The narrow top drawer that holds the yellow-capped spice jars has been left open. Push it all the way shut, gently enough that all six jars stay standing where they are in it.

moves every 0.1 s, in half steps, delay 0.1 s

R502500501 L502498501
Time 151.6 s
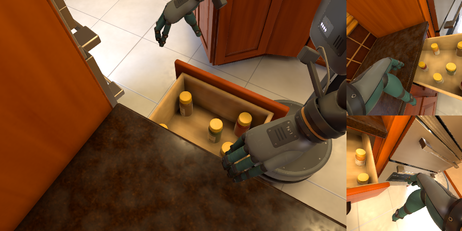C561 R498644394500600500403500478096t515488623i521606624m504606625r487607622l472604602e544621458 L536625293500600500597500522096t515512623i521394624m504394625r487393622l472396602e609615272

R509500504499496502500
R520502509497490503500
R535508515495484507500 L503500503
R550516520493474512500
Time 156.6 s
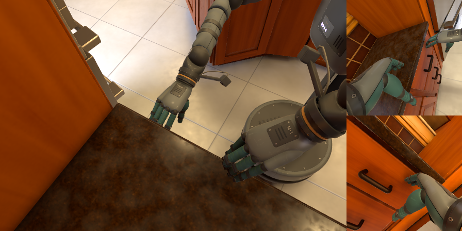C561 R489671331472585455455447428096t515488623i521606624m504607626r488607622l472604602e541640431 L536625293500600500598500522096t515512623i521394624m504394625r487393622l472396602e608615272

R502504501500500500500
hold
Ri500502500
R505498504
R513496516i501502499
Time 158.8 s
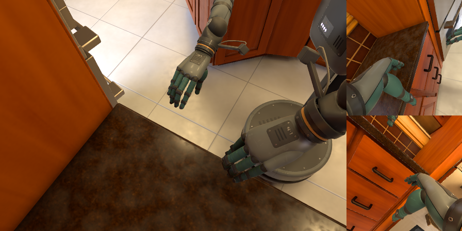C561 R503667354472585455455447428096t515488623i521605624m504606625r488607622l472604602e548641457 L536625293500600500597500522096t515512623i521394624m504394625r487393622l472396602e609615272

done
